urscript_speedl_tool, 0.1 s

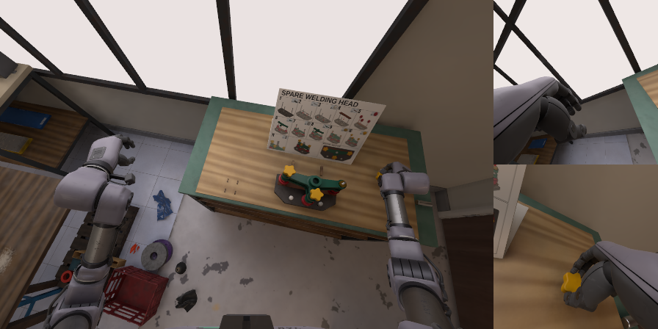R 626 801 259, 0 100 0, 64 0 77, 34, tips 15 21 124, 22 69 125, 5 72 126, -11 40 61, -27 38 55. L -379 541 254, -7 94 34, 18 34 -92, 27, tips 15 -26 125, 22 -68 126, 5 -67 125, -11 -40 66, -27 -38 59. Base. Head 0 69. Camera 854, 0 93 36, 100 0 0

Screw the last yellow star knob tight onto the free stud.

speedl(in_tool([0.061, -0.078, -0.098, -0.01, -0.01, -0.57]), a=5) # right
rq_move(202) # right
set_thumb([0.000, 0.000, 0.000]) # right
set_index([0.000, 0.000, 0.000]) # right
set_middle([0.000, 0.000, 0.000]) # right
set_ring([0.000, 0.009, -0.009]) # right
set_little([0.000, 0.010, -0.017]) # right
speedl(in_tool([0.000, 0.000, 0.000, 0.00, 0.00, 0.00]), a=5) # left
rq_move(182) # left
set_thumb([0.000, 0.000, 0.000]) # left
set_index([0.000, 0.000, 0.000]) # left
set_middle([0.000, 0.000, 0.000]) # left
set_ring([0.000, 0.000, 0.000]) # left
set_little([0.000, 0.000, 0.000]) # left
set_base([0.000, 0.000, 0.00])
set_head([0.00, 0.00])
